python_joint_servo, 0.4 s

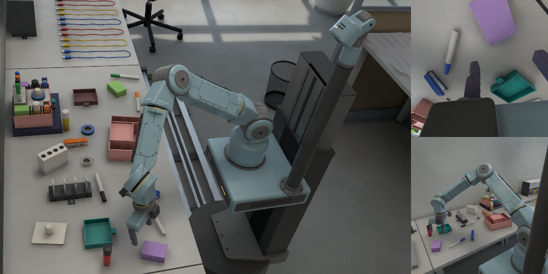R joints 2 54 51 96 -55 66 -95, 505 279 101, -17 6 -98, 67 74 -7, 72. Torso joints 475. Base. Camera 774 1123 1313, -32 -67 -67, -94 28 16
arm.servo_j([0.031, 0.947, 0.882, 1.671, -0.961, 1.150, -1.662])
arm.gripper.move(0.072)
torso.move(0.475)
base.move(0.000, 0.000, 0.000)

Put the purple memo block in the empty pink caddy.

arm.servo_j([0.035, 1.045, 0.906, 1.633, -1.024, 1.146, -1.963])
